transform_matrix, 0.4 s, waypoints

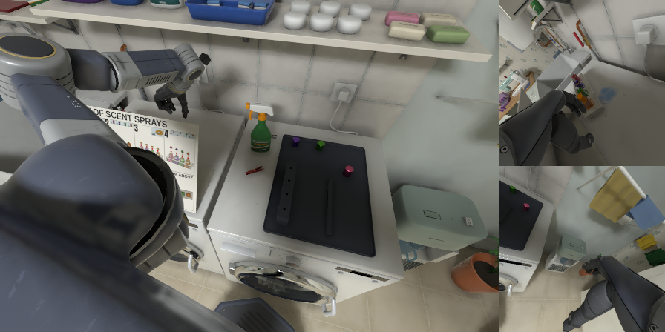R 344 -341 255, 0 0 -100, 100 0 0, 96, tips 15 -12 123, 21 106 124, 4 106 125, -13 107 122, -28 104 102. L 411 629 197, 0 1 -100, 16 -99 -1, 42, tips 15 -18 124, 24 -75 125, 6 -75 125, -10 -41 65, -21 -39 59. Base. Head 39 52. Camera 91 48 676, 48 39 -79, 63 -78 0
right matrix: 0.001 1.000 -0.003 0.344 1.000 -0.001 0.000 -0.341 0.000 -0.003 -1.000 0.255; gripper: 0.096; thumb: 0.015 -0.012 0.123; index: 0.021 0.106 0.124; middle: 0.004 0.106 0.125; ring: -0.013 0.107 0.122; little: -0.028 0.104 0.102
left matrix: 0.987 0.159 0.002 0.411 0.159 -0.987 0.008 0.629 0.003 -0.008 -1.000 0.197; gripper: 0.042; thumb: 0.015 -0.018 0.124; index: 0.024 -0.075 0.125; middle: 0.006 -0.075 0.125; ring: -0.010 -0.041 0.065; little: -0.021 -0.039 0.059
base: 0.000 0.000 0.000
head: 0.681 0.906

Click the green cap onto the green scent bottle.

right matrix: 0.000 1.000 -0.003 0.344 1.000 0.000 0.000 -0.341 0.000 -0.003 -1.000 0.255
left matrix: 0.992 -0.123 0.001 0.451 -0.123 -0.992 0.004 0.488 0.000 -0.004 -1.000 0.199; index: 0.024 -0.076 0.125; ring: -0.010 -0.040 0.066; little: -0.021 -0.039 0.060
